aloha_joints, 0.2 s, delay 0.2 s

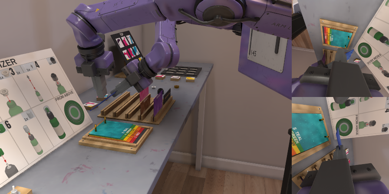R joints 101 37 63 119 -112 -100 57, 554 -149 990, 75 -25 -62, 56 -26 78, 1. L joints 109 -3 52 47 -6 -88 125, 594 -35 1028, -13 -27 -96, 91 -42 0, 0. Torso joints 791. Base. Camera 553 752 1273, -11 -94 -32, -99 11 -1
[1.898, -0.044, 0.912, 0.829, -0.107, -1.539, 2.188, 0.00, 1.771, 0.641, 1.108, 2.071, -1.953, -1.747, 0.993, 0.01, 0.791, 0.000, 0.000, 0.000]

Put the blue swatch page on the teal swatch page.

[1.902, -0.044, 0.915, 0.828, -0.103, -1.545, 2.192, 0.00, 1.629, 0.247, 1.041, 1.880, -1.859, -2.277, 1.499, 0.00, 0.788, 0.000, 0.000, -0.001]
